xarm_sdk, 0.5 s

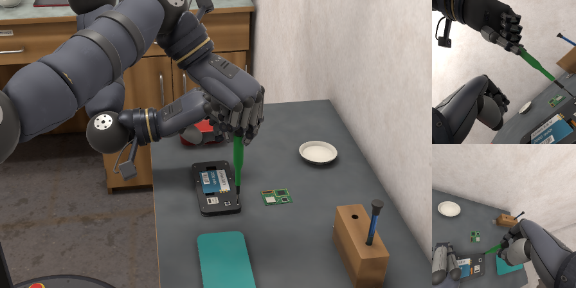R 491 -152 1025, 3 -3 -100, 94 -34 4, 2, tips 16 35 124, 16 59 125, 6 45 63, -10 43 56, -22 42 50. L 485 -37 961, 84 25 -49, -51 3 -86, 0, tips 21 -44 80, 18 -48 125, 6 -43 74, -10 -40 67, -22 -39 60. Base. Camera 509 -868 1489, -6 83 -56, 100 7 -1
right.set_servo_cartesian([491.0, -151.9, 1024.9, 177.8, 0.7, 70.3])
right.set_gripper_position(19)
right.move_thumb(16.0, 34.7, 124.0)
right.move_index(16.1, 58.6, 125.0)
right.move_middle(6.4, 45.1, 63.0)
right.move_ring(-10.3, 42.9, 55.8)
right.move_little(-22.1, 42.1, 50.4)
left.set_servo_cartesian([484.9, -37.3, 961.3, -119.7, 8.6, -78.5])
left.set_gripper_position(0)
left.move_thumb(20.9, -44.3, 80.4)
left.move_index(17.6, -47.9, 124.6)
left.move_middle(6.0, -43.4, 74.3)
left.move_ring(-10.1, -39.8, 66.6)
left.move_little(-22.3, -38.7, 59.9)
base.move(0.0, 0.0, 0.0)

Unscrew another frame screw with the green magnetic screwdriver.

right.set_servo_cartesian([491.0, -151.6, 1022.7, 177.8, 0.7, 70.4])
right.set_gripper_position(0)
right.move_thumb(19.4, 60.8, 113.0)
right.move_index(20.8, 32.3, 112.5)
right.move_ring(-10.6, 42.4, 55.6)
right.move_little(-21.7, 42.2, 50.4)
left.set_servo_cartesian([485.2, -37.3, 958.5, -119.7, 8.6, -78.5])
left.move_thumb(21.0, -44.0, 79.8)
left.move_index(17.2, -47.6, 124.3)
left.move_middle(6.0, -43.2, 74.8)
left.move_ring(-10.1, -39.9, 66.5)
left.move_little(-22.1, -38.9, 60.0)
base.move(0.2, 0.0, 0.0)
